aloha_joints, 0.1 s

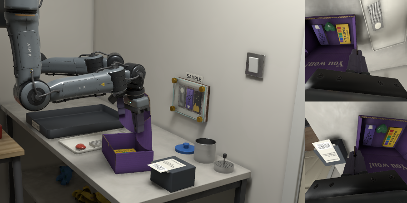R joints -1 1 -16 103 -9 -93 7, 435 -125 176, 15 2 -99, -32 95 -3, 6. L joints 0 7 -32 104 26 -93 -2, 416 108 177, 16 0 -99, 17 99 2, 2. Torso joints 779. Base. Camera 68 -1558 654, 27 93 -25, 96 -26 5
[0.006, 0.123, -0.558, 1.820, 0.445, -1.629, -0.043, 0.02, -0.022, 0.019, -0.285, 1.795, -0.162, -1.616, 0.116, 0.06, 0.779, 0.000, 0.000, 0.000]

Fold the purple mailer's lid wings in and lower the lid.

[0.018, 0.152, -0.635, 1.819, 0.522, -1.596, 0.101, 0.00, -0.035, 0.063, -0.362, 1.815, -0.077, -1.579, 0.263, 0.01, 0.779, 0.000, 0.000, 0.000]
